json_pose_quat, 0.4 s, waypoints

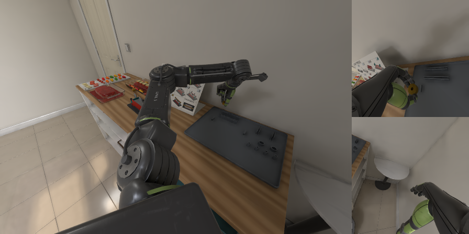R 281 -286 365, 0 0 -100, 100 0 0, 96, tips 15 -12 123, 21 106 124, 4 106 125, -12 107 122, -28 104 102. L 488 525 173, 1 1 -100, -42 -91 -1, 23, tips 15 -27 124, 24 -66 125, 7 -65 125, -10 -43 56, -22 -42 51. Base. Head 71 37. Camera 49 83 497, 26 75 -61, 94 -33 0
{"right": {"position": [0.281, -0.286, 0.365], "rotation": [0.000, -0.707, -0.707, 0.001], "gripper": 0.096, "thumb": [0.015, -0.012, 0.123], "index": [0.021, 0.106, 0.124], "middle": [0.004, 0.106, 0.125], "ring": [-0.012, 0.107, 0.122], "little": [-0.028, 0.104, 0.102]}, "left": {"position": [0.488, 0.525, 0.173], "rotation": [0.005, -0.977, 0.214, -0.005], "gripper": 0.023, "thumb": [0.015, -0.027, 0.124], "index": [0.024, -0.066, 0.125], "middle": [0.007, -0.065, 0.125], "ring": [-0.010, -0.043, 0.056], "little": [-0.022, -0.042, 0.051]}, "base": [0.000, 0.000, 0.000], "head": [1.237, 0.649]}

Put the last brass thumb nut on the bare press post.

{"right": {"position": [0.280, -0.285, 0.365], "ring": [-0.013, 0.107, 0.122]}, "left": {"position": [0.464, 0.536, 0.184], "rotation": [0.005, -0.984, 0.178, 0.002], "gripper": 0.008, "thumb": [0.016, -0.038, 0.122], "index": [0.023, -0.059, 0.124], "middle": [0.006, -0.061, 0.124], "ring": [-0.010, -0.044, 0.056], "little": [-0.021, -0.041, 0.051]}}
